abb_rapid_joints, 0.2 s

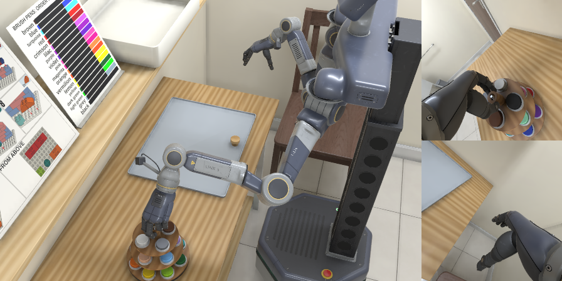R joints 6 12 33 119 16 -100 -33, 402 -341 118, 0 0 -100, 100 0 0, 96, tips 15 -12 123, 21 106 124, 4 106 125, -13 107 122, -28 104 102. L joints 68 65 -62 68 20 -90 68, 484 617 159, 1 2 -100, -12 -99 -2, 21, tips 16 -28 124, 23 -65 125, 6 -64 125, -10 -43 56, -22 -42 51. Torso joints 557. Base. Camera 63 1384 1357, 22 -68 -70, -95 -31 0
T_ROB_R: MoveAbsJ [5.6,12.3,33.0,119.1,16.3,-99.5,-32.7], vmax, fine, tool0;
T_ROB_R: g_MoveTo 96.0;
T_ROB_R: Set_thumb [15.0,-12.0,123.1];
T_ROB_R: Set_index [21.1,105.6,124.2];
T_ROB_R: Set_middle [4.0,106.3,125.3];
T_ROB_R: Set_ring [-12.5,106.7,121.6];
T_ROB_R: Set_little [-28.1,104.4,102.2];
T_ROB_L: MoveAbsJ [68.2,65.3,-62.5,68.4,19.9,-90.2,68.4], vmax, fine, tool0;
T_ROB_L: g_MoveTo 21.3;
T_ROB_L: Set_thumb [15.6,-28.1,123.8];
T_ROB_L: Set_index [23.1,-64.8,125.1];
T_ROB_L: Set_middle [5.7,-64.2,125.4];
T_ROB_L: Set_ring [-10.3,-42.6,55.6];
T_ROB_L: Set_little [-22.0,-41.6,50.8];
Set_torso [557.1];
Set_base [0.0,0.0,0.0];

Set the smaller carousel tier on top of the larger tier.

T_ROB_R: MoveAbsJ [5.6,12.3,33.1,119.1,16.4,-99.5,-32.7], vmax, fine, tool0;
T_ROB_L: MoveAbsJ [68.3,64.6,-62.7,68.5,19.4,-89.7,68.7], vmax, fine, tool0;
T_ROB_L: g_MoveTo 6.5;
T_ROB_L: Set_thumb [17.5,-51.0,115.8];
T_ROB_L: Set_index [21.3,-52.3,121.1];
T_ROB_L: Set_middle [6.2,-53.6,120.5];
T_ROB_L: Set_ring [-10.7,-42.1,56.0];
T_ROB_L: Set_little [-21.6,-41.5,50.9];
